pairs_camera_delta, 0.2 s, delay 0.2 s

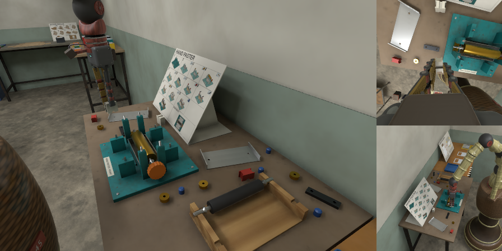R -273 -91 737, 3 87 49, 64 36 -68, 20. Base. Camera 433, -3 -87 -49

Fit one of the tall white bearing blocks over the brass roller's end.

position x=+66 y=-4 z=-33 rotation rx=-0.1 ry=+9.9 rz=+5.0 grip=-10 | base forward=+0 left=+0 turn_left=+0.0
